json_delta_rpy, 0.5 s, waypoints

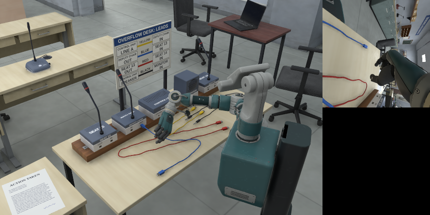R 506 -260 114, 52 34 -78, -54 84 1, 17, tips 15 24 124, 15 70 125, 6 43 74, -10 40 66, -21 39 59. Base. Camera -28 891 1128, 34 -77 -55, -91 -41 0

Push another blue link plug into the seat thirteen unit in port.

{"arm": {"position": {"x": -55.9, "y": 74.5, "z": -18.6}, "rotation": {"roll": -0.8, "pitch": -0.4, "yaw": 28.8}, "thumb": {"thumb_x": 0.7, "thumb_y": -0.2, "thumb_z": -0.7}, "index": {"index_x": -0.1, "index_y": -0.6, "index_z": 0.0}, "middle": {"middle_x": -0.1, "middle_y": 0.3, "middle_z": -0.3}, "ring": {"ring_x": 0.0, "ring_y": 0.1, "ring_z": 0.1}, "little": {"little_x": 0.2, "little_y": 0.2, "little_z": -0.3}}, "base": {"forward": 0.1, "left": -0.1, "turn_left": 0.0}}
